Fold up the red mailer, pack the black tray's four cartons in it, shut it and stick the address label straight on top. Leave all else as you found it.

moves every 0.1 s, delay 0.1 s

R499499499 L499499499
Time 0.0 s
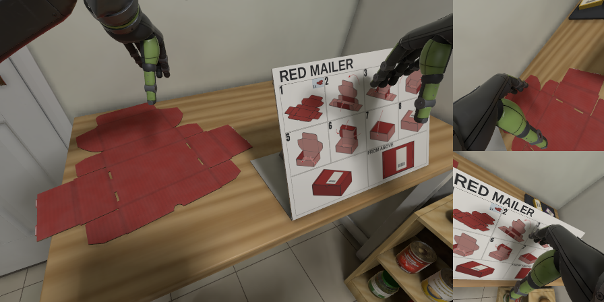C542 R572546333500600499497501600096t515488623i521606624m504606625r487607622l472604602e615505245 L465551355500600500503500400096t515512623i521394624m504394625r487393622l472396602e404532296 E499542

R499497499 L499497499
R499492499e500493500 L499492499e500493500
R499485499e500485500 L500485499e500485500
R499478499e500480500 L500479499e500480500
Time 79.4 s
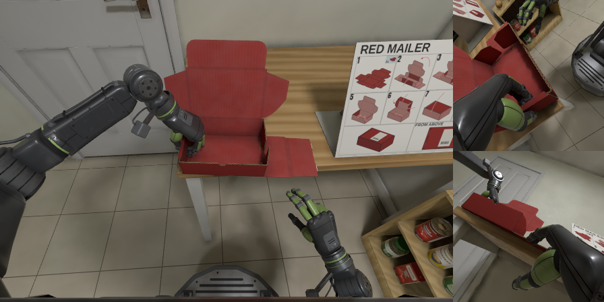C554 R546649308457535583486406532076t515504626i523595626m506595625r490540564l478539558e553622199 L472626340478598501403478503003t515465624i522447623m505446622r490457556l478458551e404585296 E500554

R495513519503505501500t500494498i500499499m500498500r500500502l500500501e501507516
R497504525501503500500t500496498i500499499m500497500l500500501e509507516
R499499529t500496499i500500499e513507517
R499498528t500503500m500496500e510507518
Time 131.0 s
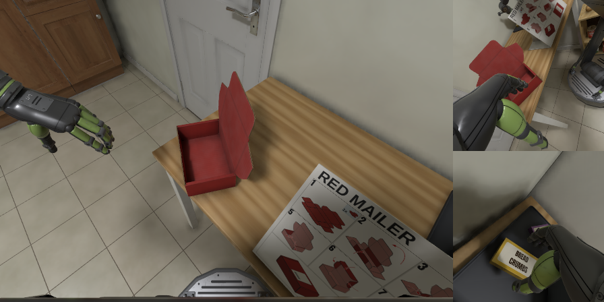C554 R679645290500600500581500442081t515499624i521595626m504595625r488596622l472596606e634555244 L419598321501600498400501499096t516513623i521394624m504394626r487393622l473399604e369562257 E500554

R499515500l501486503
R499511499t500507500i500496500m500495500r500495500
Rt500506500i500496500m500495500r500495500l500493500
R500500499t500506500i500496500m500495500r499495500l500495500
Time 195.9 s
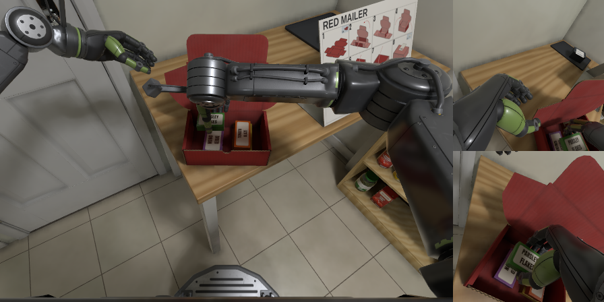C554 R489607350500600500500500600045t514515625i521575626m504575625r488575622l472573609e566556314 L451582373579561491501485401037t515480624i520428625m504428625r488427622l472425609e385567284 E500554

Li500499500m500499500
hold
L502499498
R502499499 L503499498
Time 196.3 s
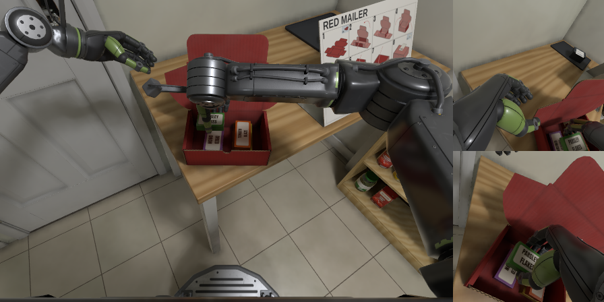C554 R489607350500600500500500600045t515515624i521575626m504575625r487575622l472573609e566556314 L451582373579561491500485401037t515480624i521428625m504427625r488427622l472425609e385567284 E500554

hold
hold
hold
R502514500
R502528500
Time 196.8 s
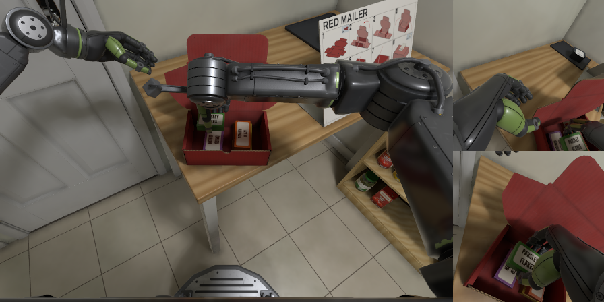C554 R489607350500600500500500600045t515515624i521575626m504575625r487575622l472573609e566556314 L451582373579561491500485401037t515480624i521428625m504427625r488427622l472425609e385567284 E500554

R502530500
R501525500
R501520499
R501515499t499509499i500495499
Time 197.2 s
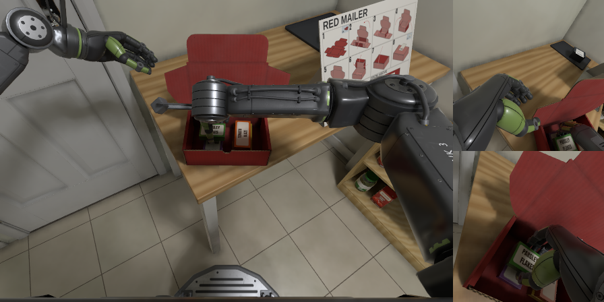C554 R490619350500600500500500600045t515515624i521575626m504575625r487575622l472573609e566563313 L451582373579561491500485401037t515480624i521428625m504427625r488427622l472425609e385567284 E500554

R501510499t500503500i500498500m500499500r500499500
R501504499t500499500i500501500m500501500r500501500l500501500
R501501499t500497500i500503500m500503500r500504500l500504500
Rt500496500i500505500m500505500r500506500l500506500
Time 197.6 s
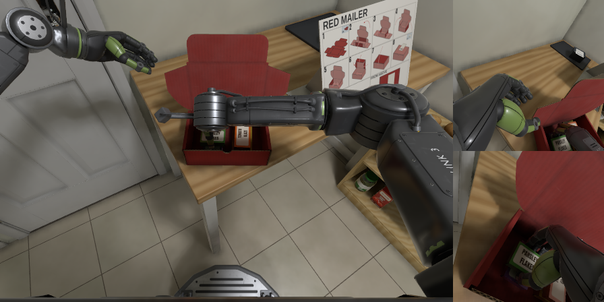C554 R490624350500600500500500600047t515514625i521576626m504576625r487575622l472573609e566566313 L451582373579561491500485401037t515480624i521428625m504427625r488427622l472425609e385567284 E500554

R501499499500501500500t500494500i500509500m500507500r500509500l501511500
Rt500497500m500506500r501507500
Ri500504500l500505500
R500496499i500500499l500503500
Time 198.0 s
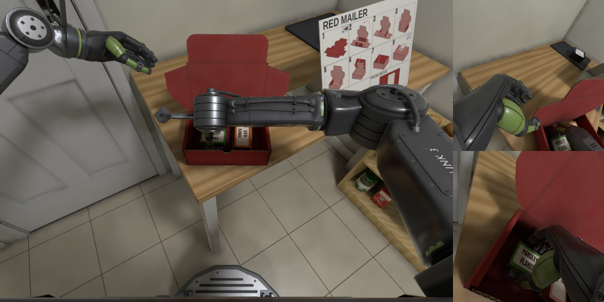C554 R490624350500600500501500600060t515508625i521585626m504583625r487584622l473584610e566566313 L451582373579561491500485401037t515480624i521428625m504427625r488427622l472425609e385567284 E500554

R500481499i500499500
R502465499500500501500t500501500i500501500r500499500l500500499e503480503
R507460499499500505500t500506500i500498500m500499500l500499500
R514463498498500510500t500503500i500497500m500498500r500497500l500498500
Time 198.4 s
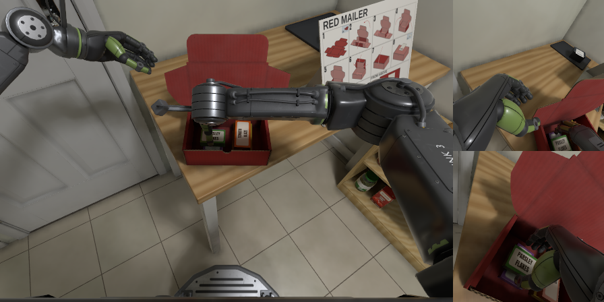C554 R490616350500600500501500600061t515509625i521585626m504584625r488585622l473586609e566562313 L451582373579561491500485401037t515480624i521428625m504427625r488427622l472425609e385567284 E500554

R530472497498501514500t500504500
R544481496498501516500t500501500i500497500m500497500r500497500l500498500
R552487495498501516500t500504500m500499500e564504472
R554489495498501515500t500501500i500497500m500497500r500498500l500498500
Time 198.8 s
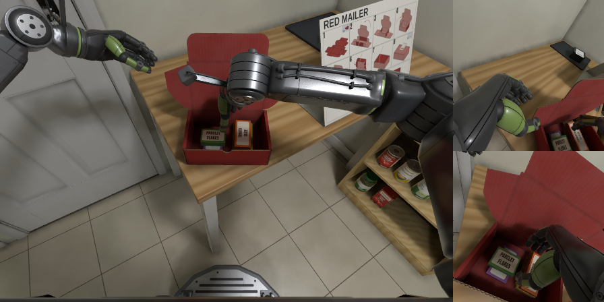C554 R501604349481598497502503600054t515513625i521582625m504582625r488582622l473584609e586560308 L451581373579561491500485401037t515480624i521428625m504427625r488427622l472425609e386567284 E500554

R553490495498501514500t500504500m500499500
R553491495497501514500t500501500i500498500m500497500r500497500l500497500
R553490496497501515500t500504500i500498500m500499500
R551487498497501516500t500501500i500497500m500497500r500497500l500497500e540495452
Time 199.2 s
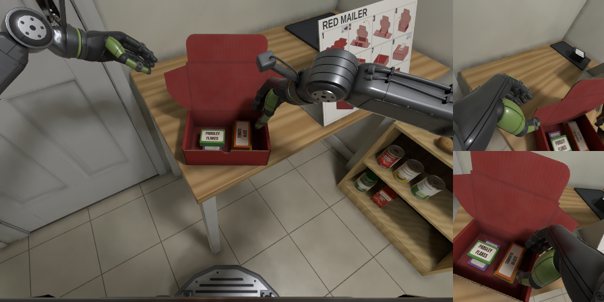C554 R523600347460591495502507600048t515516625i521579625m504580625r488580622l473582609e611562291 L451582373579561491500485401037t515480624i521428625m504427625r488427622l472425609e385568284 E500554

R543482504497501517500t500503500m500499500
R534476513498502518500t500501500i500497500m500496500r500497499l500498500
R526474525498502517500t500504500m500499500
R521474535498501515500t500501500i500498500m500497500r500498500l500497500
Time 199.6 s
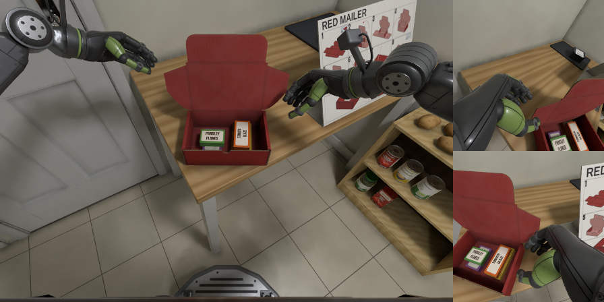C554 R541592350437578492502511599043t515519625i521576625m504577625r488576622l473579609e624560274 L451582373579561491500485401037t515480624i521428625m504427625r488427622l472425609e385568284 E500554

R514481540498500514500t500504499i500498500m500499500l500498500
R507489540498501512500t500501500i500498500m500497500r500498500l500498500
R499498533499501507500t500504500i500498500m500499500
R493503523t500499500i500499500m500501500
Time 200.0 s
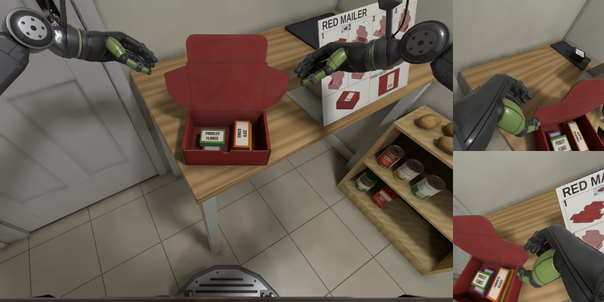C554 R547583367422562491501515599037t515522624i521573625m504574625r488574622l473576609e620562280 L451582373579561491500485401037t515480624i521428625m504427625r488427622l472425609e385568284 E500554

R494502511m500499500
R498500503
R500499499500500500500
hold
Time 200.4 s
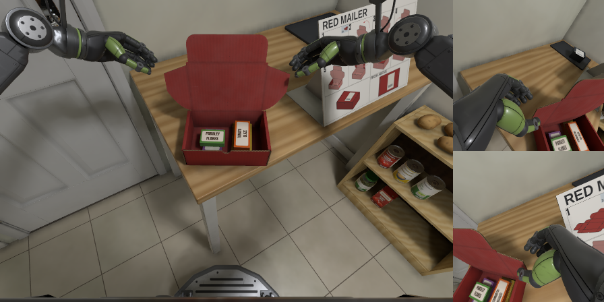C554 R545585373421561491500515599036t515521624i521572625m504573625r488573621l473576609e616564285 L451582373579561491500485401037t515480624i521428625m504427625r488427622l472425609e385568284 E500554

hold
hold
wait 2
R499499498
hold
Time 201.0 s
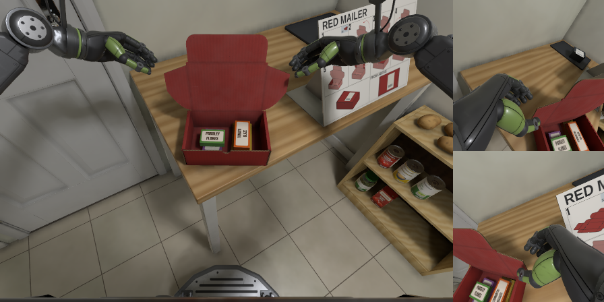C554 R545585373421561491500515599036t515521624i521572625m504573625r488573621l473576609e616564285 L451582373579561491500485401037t515480624i521428625m504427625r488427622l472425609e385568284 E500554

hold
hold
R493504499t500502500i500498500r500498500l500497500 L512508499t500496500i500502500m500501500r500502500l500502500
R486509498501500500500t500507499i500496499m500499500r500495500l500495500e497502503 L522517499500501500500t500492499i500504500m500502500r500504500l500504500
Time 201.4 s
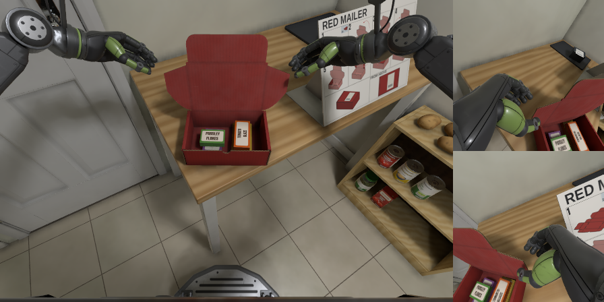C554 R545585373421561491500515599036t515521624i521572625m504573625r488573621l473575609e616564285 L451582373579561492501485401037t515479624i521428625m504427625r488427622l472425609e385568284 E500554

R485510497t500501500i500499500m500500501r500496500e497500504 L522517499t500498500i500501500m500501500l500504500
R487509498t500505500i500497500m500498500r500495500l500495500 L516511498t500493498i500504499m500503499r500506500l500506500
R487509497t500502501i500497501m500495500r500496500l500496500 L514509497t500492500i500510500m500510500r500510500l500510500
R488508497t500510500i500488500m500487500r500489500l500489500 L513509497t500491500i500511500m500511500r500511500l500511500
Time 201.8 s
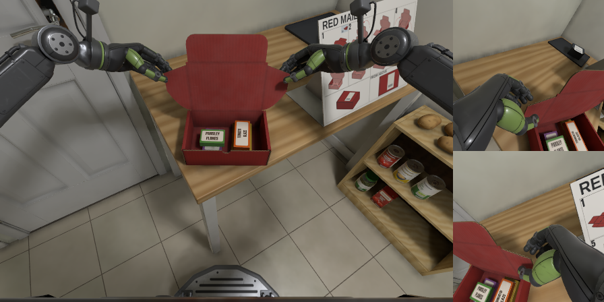C554 R538590372421561491500515599029t515526624i521569625m504571625r488567621l473569609e615565286 L460589373579561490499485401025t515472623i521432625m504430625r488433622l472431609e387571286 E500554

R493504498t500510500i500489500m500488500r500495500l500495500 L508505498t500493501i500507500m500511500r500506500l500505500
Rt500504500i500493500m500494500r500495500l500494500 Lt500499501i500505500m500505500r500503500l501503500
R500499499t500503500i500497500m500496500r500497500 Lt500498500m500503500
Rt500503499i500497499m500498499r500492500l500493500 Lt500496499i500503499r500506500l500506500
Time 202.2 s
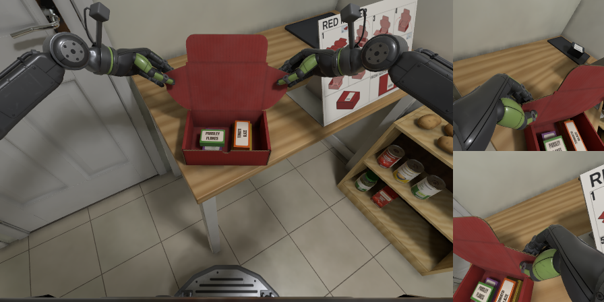C554 R536591372421561491500515599010t515534624i521558626m504559626r488560622l472561610e614566287 L463592373579561490499485401008t515465625i521442626m504442625r488442622l472440609e388572286 E500554

Rt501509497i500494498m500496499r500493500l500494500 Lt501490497i500506498m500503499r500506500l500506500
Rt500504500i500495500m500495500r500495500l500494500 Lt501485494i500508497m500504498
Rt499497501r500497500 Lt501487495i500508497
Ri500502500m500495500r500500499 Lm500503499r500504498l500501500
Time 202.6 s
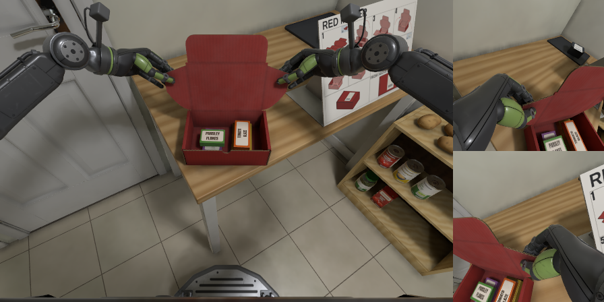C554 R536591372421561491500515599001t516538624i521554626m504554625r487553622l472554610e614566287 L463592372579561490499485401000t516459623i521445625m504445624r488446622l472446609e388572287 E500554

Rt500504499i500498499m500500499r500499499l500498499
Rt501512496i499494497m500499498r500499499
Rt502517494i499491497m500498498 Li499508497l500501500
R500499498500501500500m500496498 L500498497501499500500
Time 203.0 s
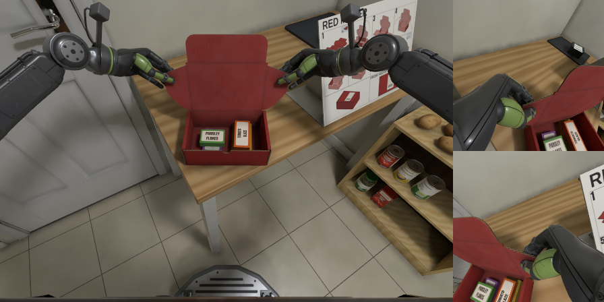C554 R536591372421561491500515599000t515538624i521553625m504553624r487552621l472551609e614566287 L463592372579561490499485401000t516459623i521445624m504446624r487447622l472446609e388572286 E500554

R500498492502508499500i500491497l500499500 L500498492502492501500
R500498485503515498500r501498499 L500498485503485502500
R498498481504517498500t501514495 L502498481504483502500
R497498481504517498500 L503499482504483502500
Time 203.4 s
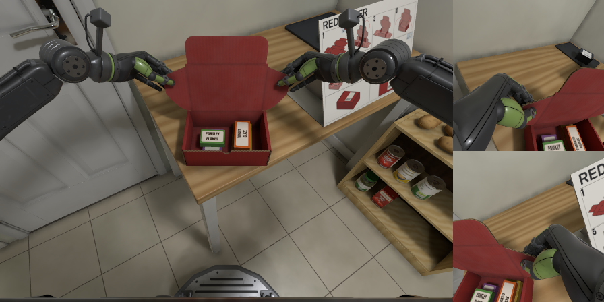C554 R536591369422563505515511598000t515539624i522552625m504553624r488552621l472550609e617564283 L463591369578562504514489402000t516459623i521446624m504446624r487447622l472447609e385571282 E500554

R496499484504517499500 L504499484504483501500
R494500485504517499500 L505500485503482501500e499505496
R492500485504518499500 L506500485503482501500
R490500485503518500500 L508501485503482500500
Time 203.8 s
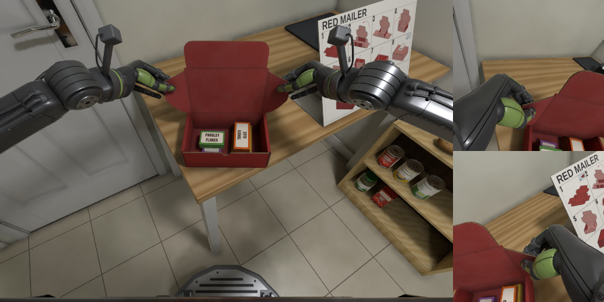C554 R535591363428564529540504592000t515539623i522552625m504553624r488553621l472550609e620565279 L464591363572563528539496408000t515459623i521446624m504446624r487446622l472447609e381572278 E500554

R488501486503517501500 L510501486503482499500
R486502486503517500500 L512502487503482500500
R484503487503517500500i498490496 L513503487503482500500
R483504487504517501500e472517524 L515504487504483499500
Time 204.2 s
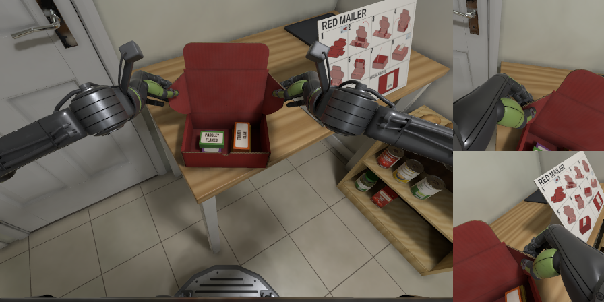C554 R532591358439561551563499577000t515540623i522554626m504552624r488551620l472550609e615571284 L467591358561561550563501422000t516459623i521445625m504446624r487449621l472447609e386578281 E500554

R480505487505517501500t501513495m501498499r500501501 L518505487504483499500
R478507488505516501500 L520507488505484499500e537521522
R477509489506514501500 L521509489507485499500e537520518
R477512488509511501500t498512496m500497500r500499500e462528512 L520512489509488499500e534523511
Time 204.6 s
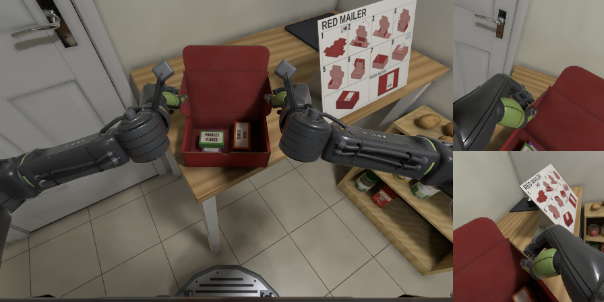C554 R526591354454554571582494557000t517540623i520557626m504553624r488551621l472550609e602579294 L473592354546554570581506441000t518459623i521442625m504446624r488450620l472447609e398587289 E500554

R481518485513505501500t499514495m500496499e476534497 L514517486512494499500t497489496e520527495
R487523482515499500500e492535484 L508522484515500499500t499488495e505530480
R492525482515495499500e503531476 L505524484516504500500e495528471
R495527485515493498500e508527472 L503525486515506502500e490523468
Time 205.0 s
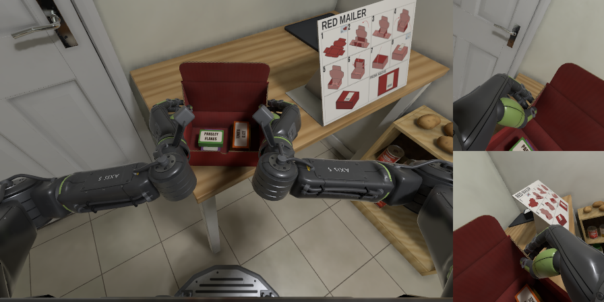C554 R524596348462536585587483546002t518541623i520560627m504556626r488550621l472550609e593591293 L475596348540536585587516453002t518459623i521438626m504444625r488450620l472447609e406597288 E500554

R499529488515492497500e513521469 L498526488515507503500e485512471
R502528490513491496500t499509497i500487496m500495498e516515470 L495526491514508503500
R501520494507493497500t500503499i500496499m500498499e511510479 L497518496508506503500
Rt500499500i500501500m500502500r500501500l500501500e504506489 L501509500
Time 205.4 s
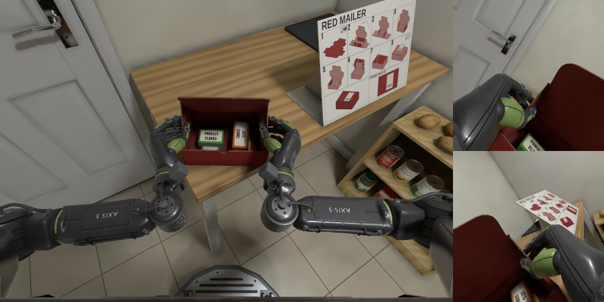C554 R525604343455517588582469548002t518540624i521560627m504556626r488550621l472550609e599601281 L473605343546517587582531451001t517458622i522440626m504444625r488450620l472447609e400604276 E500554

Rt500498500i499503500m500504500r500504500l500504500
Rt499496500i499504499m500505500r500506500l500506500
Rt498486501i499510498m500512500r500514500l499517500
Rt498488500i500508497m500509499r500510500l500514501
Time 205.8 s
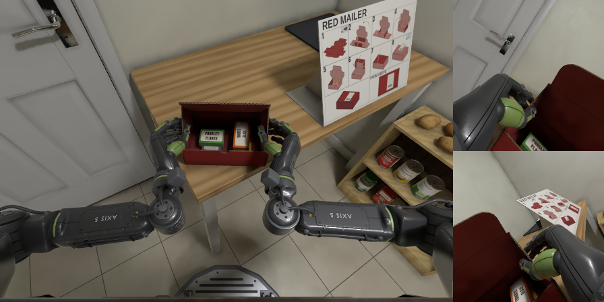C554 R525606342454517587581469549012t518537624i520566627m504561626r488555621l472555609e600602278 L474605342546516587581531451001t517459623i522440626m504445625r488450620l472447609e399603274 E500554

Rt498492500i501504498r499510501l500509500 Lt501488496
Ri501498500m500501500l501505500
Ri501496500
hold
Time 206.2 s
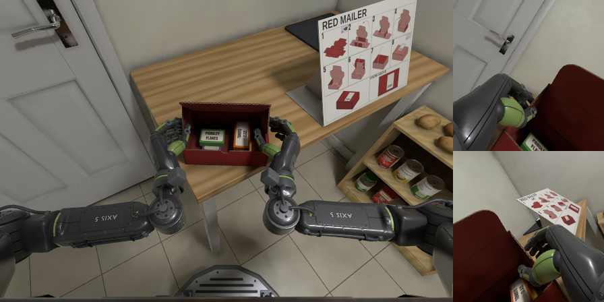C554 R524606342454518587581469550028t516526624i521571625m504569625r487567622l472569609e600602278 L474605342547516587581531451001t517459623i522440626m504445624r488450620l472447609e399603274 E500554

Ri500498500r500501500
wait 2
Lt502488495
hold
R501500498
R502501489e502507490
R505502479499500499500e505511480 L501503500
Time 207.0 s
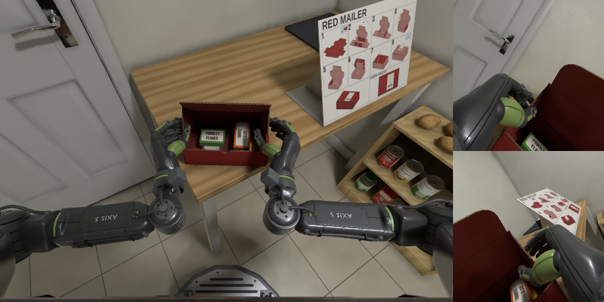C554 R525606342454518587581469550027t515526624i521568625m504568626r487568622l472570609e600602278 L474605342547517587581531450001t518458623i522440626m504445624r488450620l472447609e399603274 E500554

R512501480498499497500e514504477
R520498487496497494500
R530495496493495491500
R534493503491494488500t500499500i500501500r500501500l500501500
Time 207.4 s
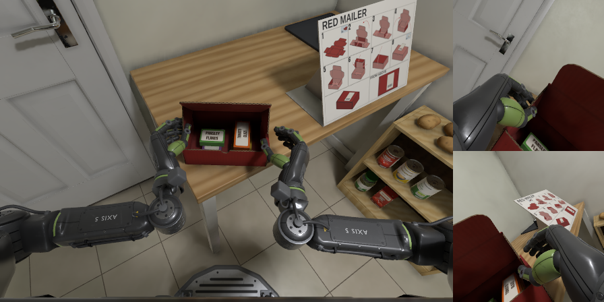C554 R530607335453523585578467552027t515526624i521568625m504568626r487568622l472570609e606603269 L474605342547517587581531450001t518458623i522440626m504445624r488450620l472447609e399603274 E500554

R525493507490493487500
R513493510489493487500t500498500i500502500m500502499r500502500l500502500
R506493516489493486500
R504492521490493486500t500497500i500502500m500502500r500502500l500503500
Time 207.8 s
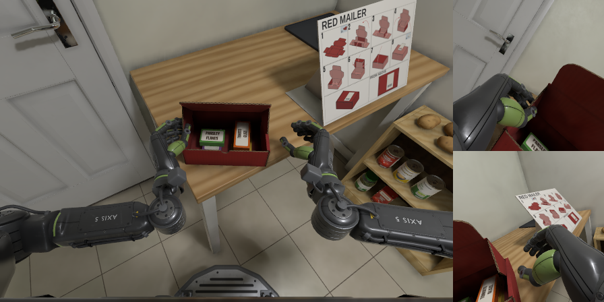C554 R540605337451545575566462565029t515525624i521569625m504569625r487570622l472571609e619587266 L474605342547517587581531450001t518458623i522440626m504445624r488450620l472447609e399603274 E500554

R503492524490493486500l500502500e505475513
R502492525489493487500t500498500i500502500m500502500r500502500l500502500e502476516
R502492525489493487500m500502500e499479516
R500492524489493486500t500498500i500502500m500503500r500502500l500502500e498481517
